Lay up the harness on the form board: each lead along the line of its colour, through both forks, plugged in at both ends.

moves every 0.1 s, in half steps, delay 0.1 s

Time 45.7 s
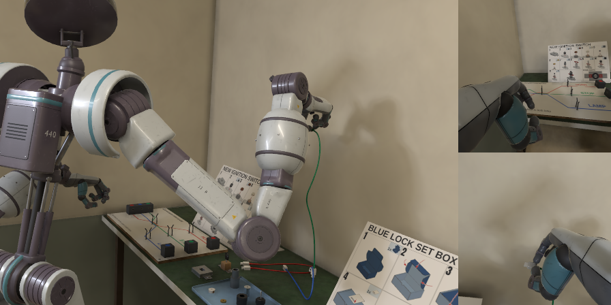C510 R573543632504583556590473534000t524544633i528572636m509556578e525608542 L381639703549586487446519418009t524463633i526420635m508446593e290641596

R466520508498488510500
R465516509498486510500t502507497i501492495
R463516510496486511500e501496487
R463514510496486511500t502508497i501491495e507486466
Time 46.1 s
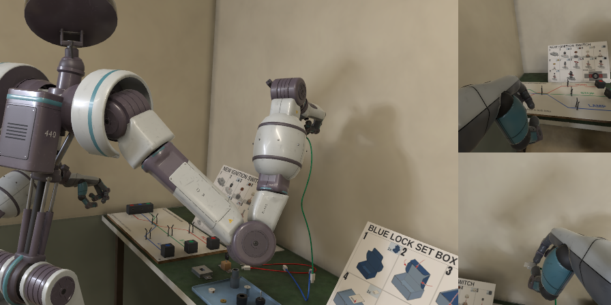C510 R565548633493584555588480543000t525544633i528572636m509556578e524609541 L381639703549586487446519418009t524463633i526420635m508446593e290641596

R460512508496484511500t501510495i501490494e505486472
R460514508496484511500t501512494i502488493e505488472
R459514511496484511500t501513494i502487493e507482465
R459520511497482512500t502515493i503486492e503490477
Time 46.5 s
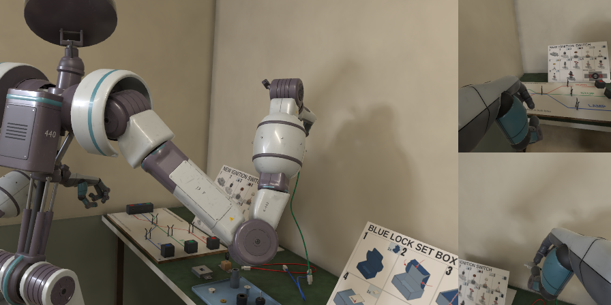C510 R556551635481584550584487553000t525544634i527572636m509556578e525606534 L381639703549586487446519418009t524463633i526420635m508446593e290641595

R461516510497482512500t502515492i503485491
R461520510494484511500
R462518512494484511500e504490483
R464520511496484511500e505480467
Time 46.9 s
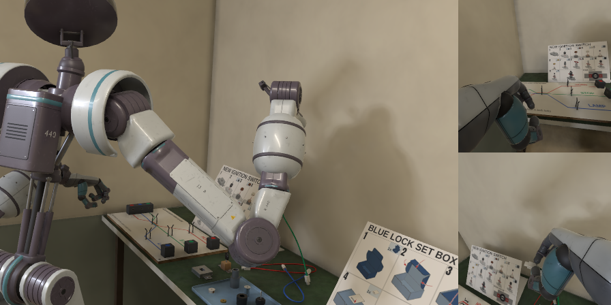C510 R545556638467584543576497565000t525544634i527572636m509556578e525605532 L381639703549586487446519418009t524463633i526420635m508446593e290641596

R465524509495484509500e502488475
R466528508495484509500
R469530509495484509500
R473538509495488509500t502514493i503487492
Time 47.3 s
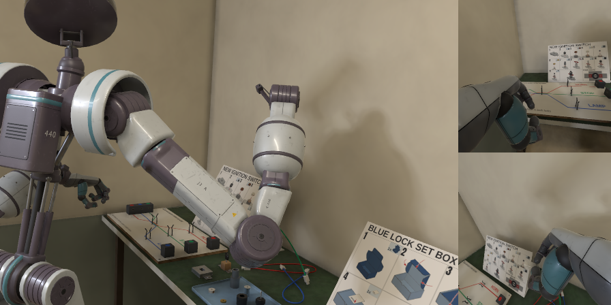C510 R538561639458583536569504572000t525544634i527572636m509556578e525604529 L381639703549586487446519418009t524463633i526420635m508446593e290641596

R479540507496492506500t501510496i502490495
R487536501499494503500t501507497i502493496
R493528499
R497516499
